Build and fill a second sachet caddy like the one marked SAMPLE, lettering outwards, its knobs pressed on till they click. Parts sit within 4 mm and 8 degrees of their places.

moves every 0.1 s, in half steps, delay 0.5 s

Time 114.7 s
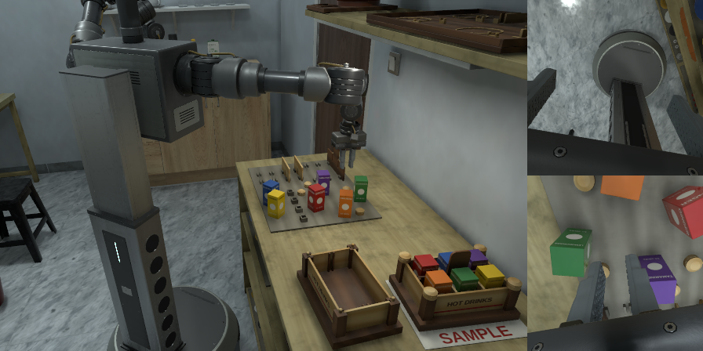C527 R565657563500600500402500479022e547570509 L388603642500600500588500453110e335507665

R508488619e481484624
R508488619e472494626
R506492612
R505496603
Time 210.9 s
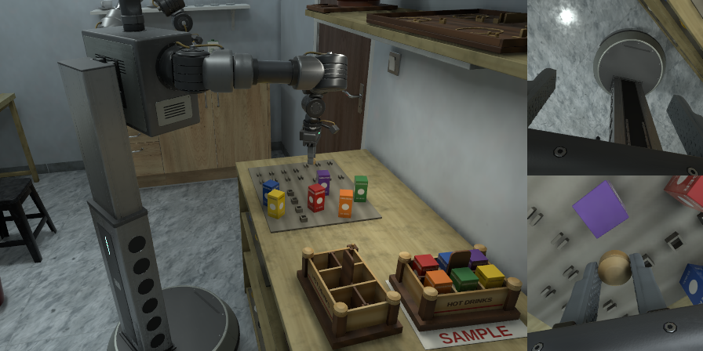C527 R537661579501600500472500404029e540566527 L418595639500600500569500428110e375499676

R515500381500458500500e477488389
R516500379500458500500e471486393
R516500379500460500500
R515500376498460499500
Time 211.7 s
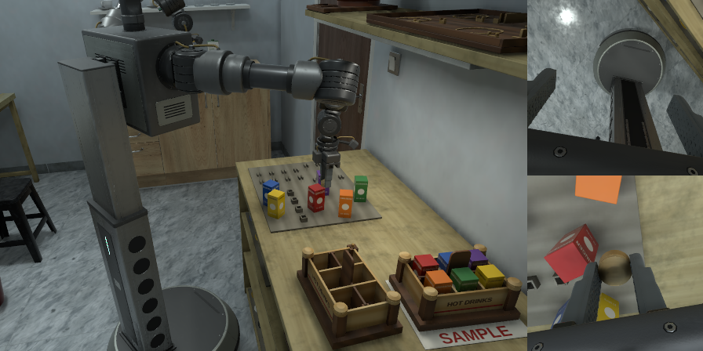C527 R543661533500600501526501403029e538562483 L418595638500600500569500428110e375499676

R515500381500458500500
R514500378500458500500
R515500381500460500500
R513498386498462499500
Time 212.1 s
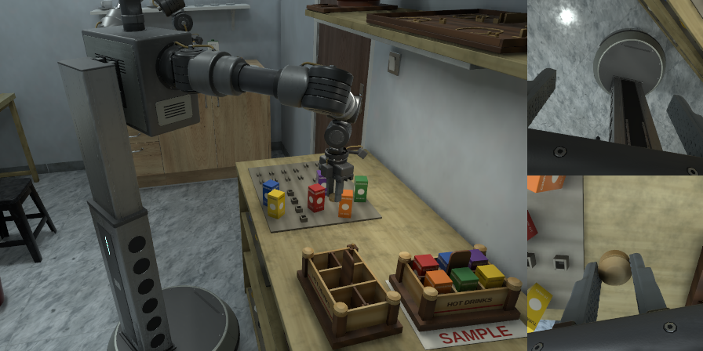C527 R547661509500600500551500414029e529562462 L418595638500600500569500428110e375499676

R514506403498466499500
R510518427498474499500
R507526456500484500500
R503526480
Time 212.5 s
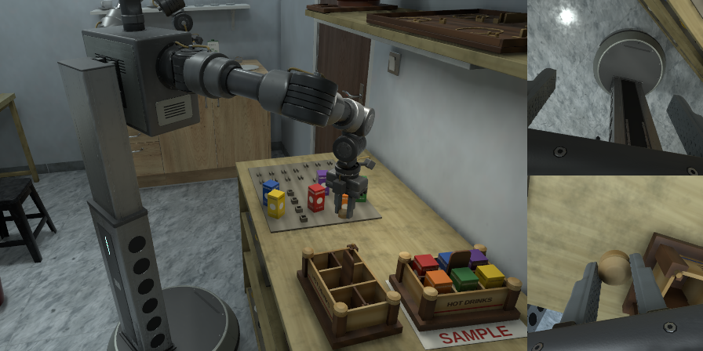C527 R550661486500600501572501431029e517562447 L418595638500600500569500428110e375499676

R500520494
hold
hold
hold
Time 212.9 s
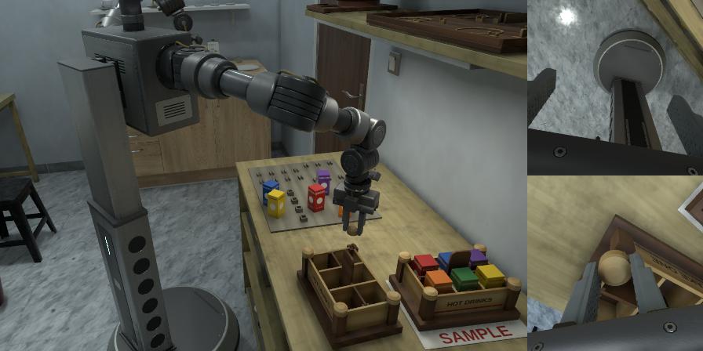C527 R552663468500600500585500447029e510561440 L418595638500600500569500428110e375499676

hold
R500508500500498500500
R500518500
R500522500
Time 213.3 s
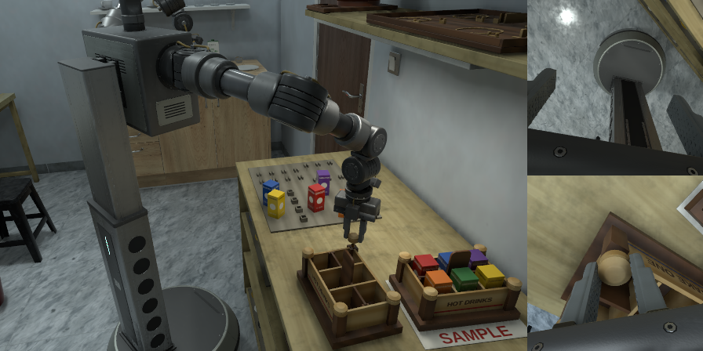C527 R553666467500600500586500448029e510561440 L418595638500600500569500428110e375499676

R499520502
R500518500
R500516500
hold
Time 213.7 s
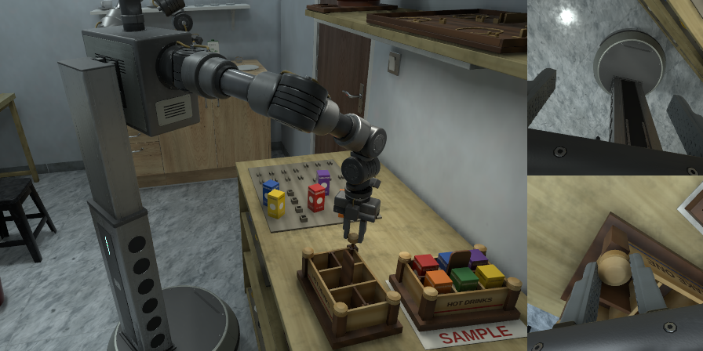C527 R553667466500600500586500449029e510561440 L418595638500600500569500428110e375499676

hold
L500500500
hold
hold
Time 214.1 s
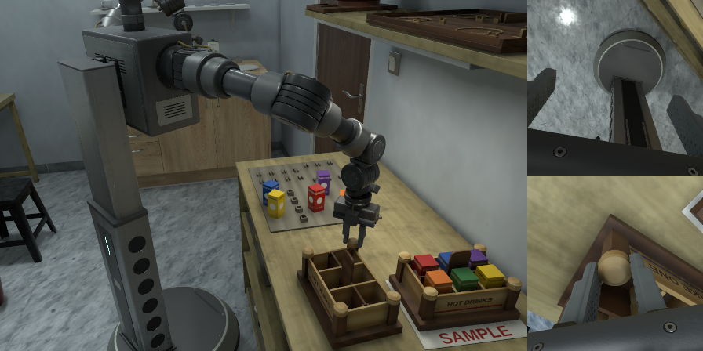C527 R553671467500600500586500449029e512562442 L418595638500600500569500428110e375499676

R500502500500500500510
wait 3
R500496500
R498486499
R498478499
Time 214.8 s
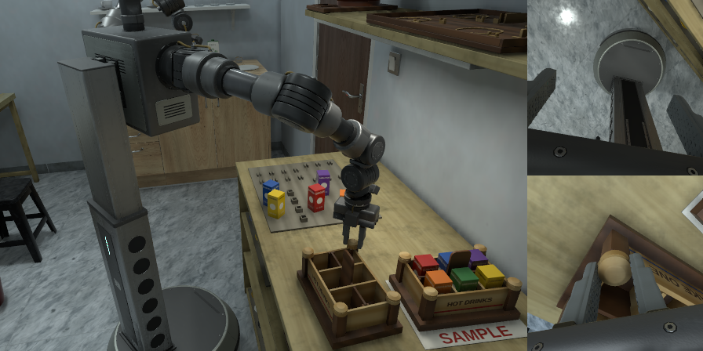C527 R553672467500600500586500449029e513562442 L418595638500600500569500428110e375499676

R500472500e483500488
R500476500e485502489
Re489504494
R500496500500500500500
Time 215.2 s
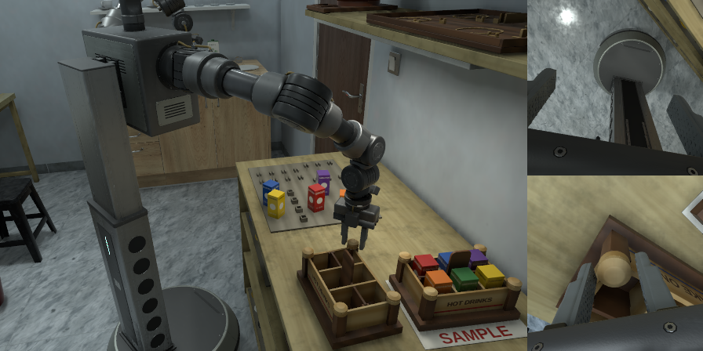C527 R553672467500600500586500449039e513562443 L418595638500600500569500428110e375499676

R500500500
R500500500500500500460
hold
hold
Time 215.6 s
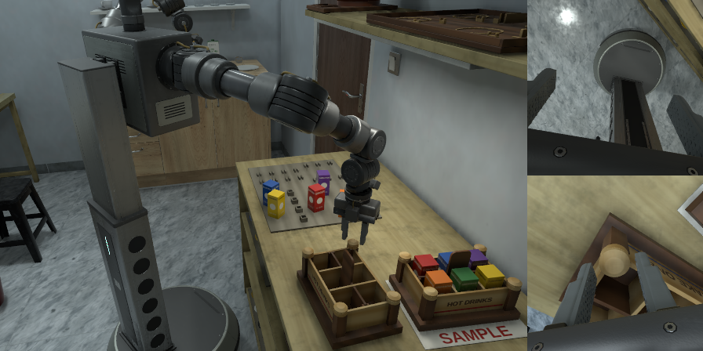C527 R553667466500600500586500449039e510562440 L418595638500600500569500428110e375499676

hold
hold
hold
hold
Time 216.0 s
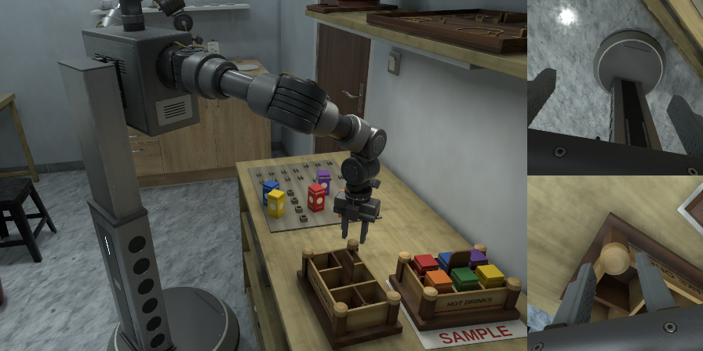C527 R553667467500600500586500449039e510562440 L418595638500600500569500428110e375499676

hold
R500502500
R500508500
R500512500
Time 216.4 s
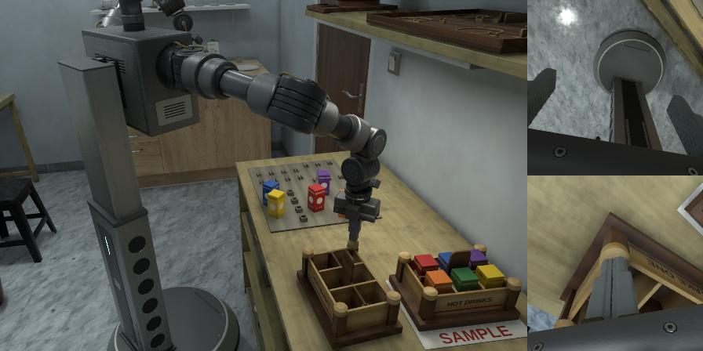C527 R553667466500600500586500449000e510562440 L418595638500600500569500428110e375499676

R499516502
R499520502
R500524500
R501528498
R501534498
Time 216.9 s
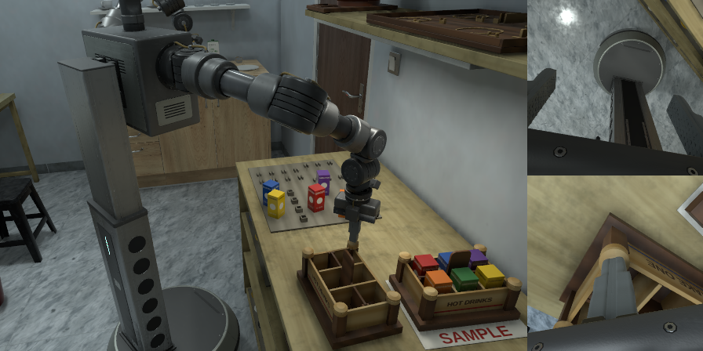C527 R553668466500600500586500449000e510562440 L418595638500600500569500428110e375499676

R501536498
hold
hold
hold
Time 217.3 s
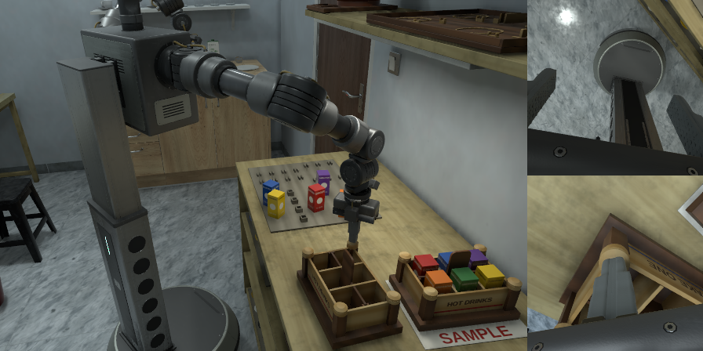C527 R553668467501600500586499449000e511562441 L417595639500600500569500428110e375499676

R502522494
R502506494
R501478496
R501452503
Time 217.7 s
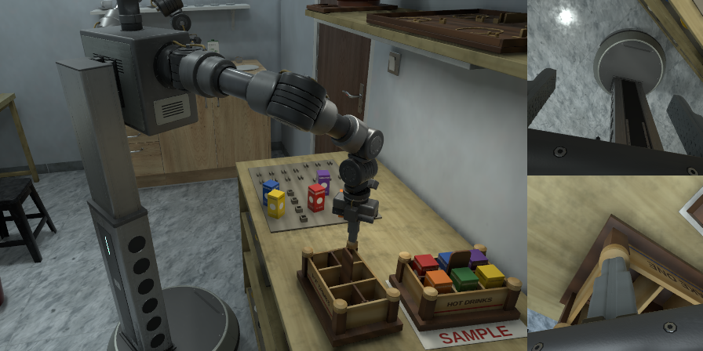C527 R552668467501600500586499449000e512562441 L416595639500600500569500428110e375499676

R499438515500498500500
R500448532500496500540
R505472559500492500540
R514494583500490500540
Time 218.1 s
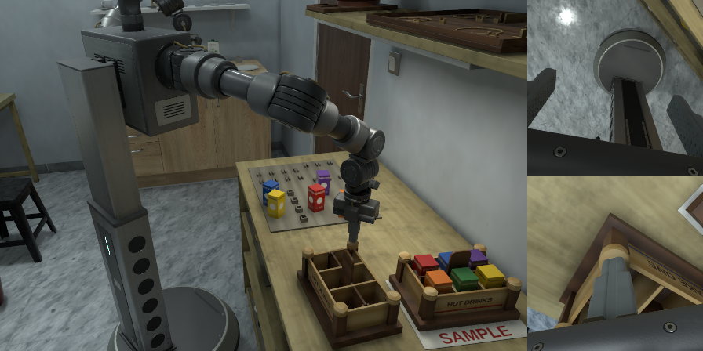C527 R553668467500600500586500449000e511562441 L417595639500600500569500428110e375499676

R518510601500486500540
R519512612500484500540
R514510619500484500540
R514508621500484500540
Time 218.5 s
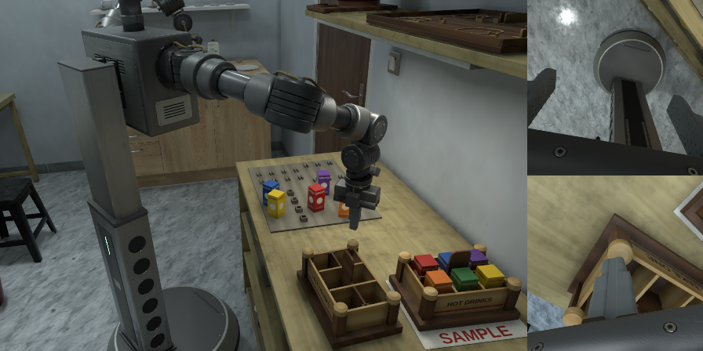C527 R553658470500600500587500451000e509562439 L417595638500600500569500428110e375499676

R515508617500484500540e565496590
R517510618500484500534e558496596
R518508616500484500500
R515510617502484501500
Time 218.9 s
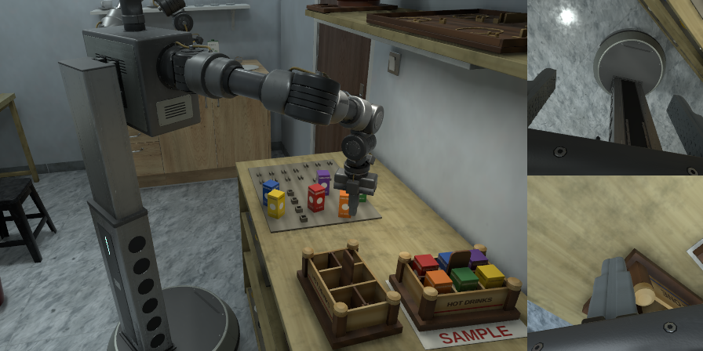C527 R556659490500600500591500459002e518561448 L418595638500600500569500428110e375499676

R516510613502486501500
R513510604500486500500
R510518584500488500500
R508528558
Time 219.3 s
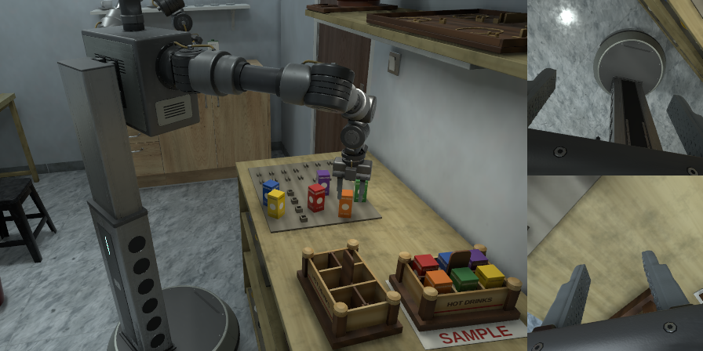C527 R559661513500600500595500469057e530561466 L418595638500600500569500428110e375499676

R505532529501496498500
R502526511
R500514500
hold
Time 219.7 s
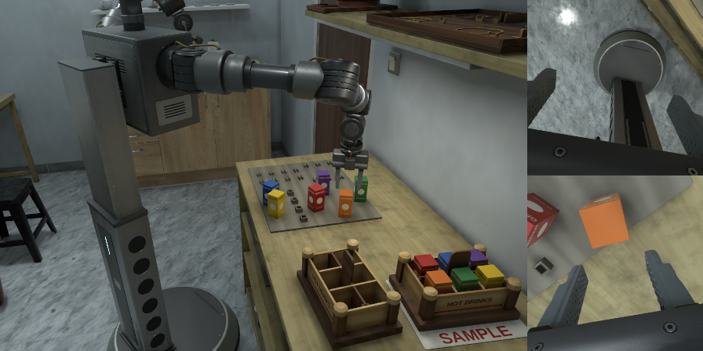C527 R561663534500600500598500479057e538563485 L418595638500600500569500428110e375498676

hold
hold
hold
R500512500
